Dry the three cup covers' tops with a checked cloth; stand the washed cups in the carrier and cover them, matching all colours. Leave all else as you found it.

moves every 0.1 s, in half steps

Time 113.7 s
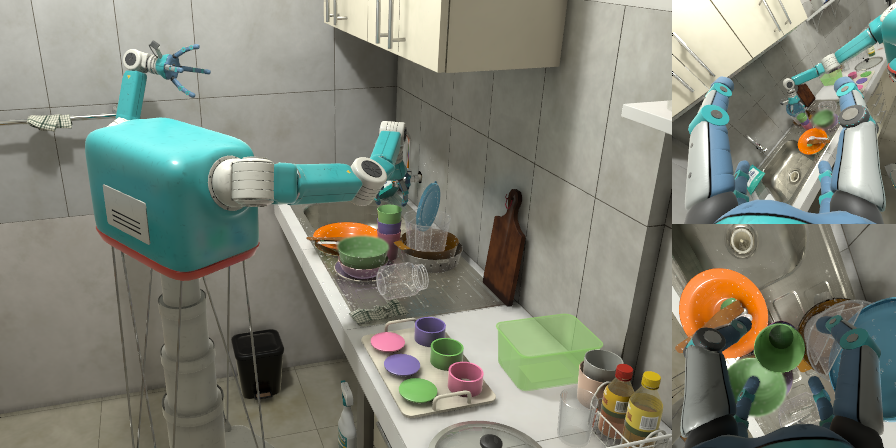C523 R536680725504597526557518420092t500447623i553500623m500552623r448500623e510639644 L384592770591507460462481410126t500573623i573500623m500427623r427500623e323654762

R489546496t500504500i495500500m500494500r505500500
R490548498t500502500i498500500m500498500r502500500
R494546499t500504500i494500500m500493500r506500500
R498538498t500500499i501500500m500501500r499500500
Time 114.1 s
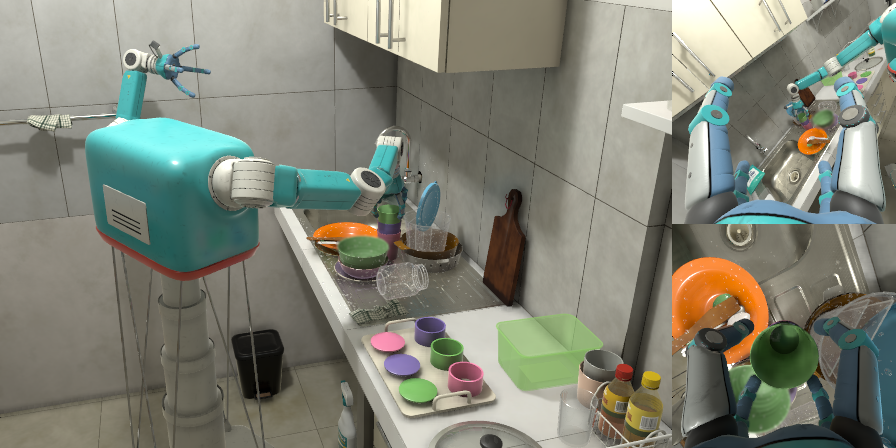C523 R534691725504597525557518420085t500451623i549500623m500548623r451500623e509645643 L384592770591507460462481410126t500573623i573500623m500427623r427500623e323654762

R500522498t500499500i501500500r499500500
Rt500499500i502500500
hold
Rt500503500i497500500m500497500r503500500
Rt500512500i489500500m500488500r512500500
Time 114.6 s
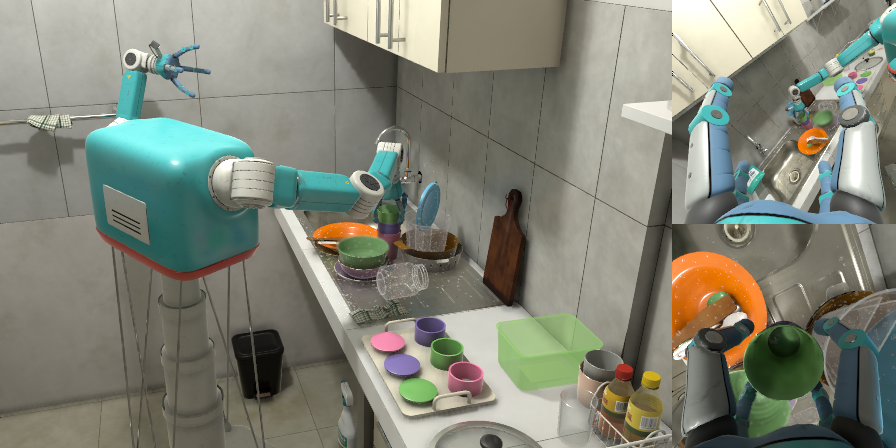C523 R534694725504597526558518420085t500451623i549500623m500549623r451500623e508647643 L384592770591507460462481410126t500573623i573500623m500427623r427500623e323654762

Rt500512500i488500500
Rt500512500i488500500m500488500r512500500
Rt500502500i498500500m500497500r502500500
Rt500506499i490500498m500488498r510500498
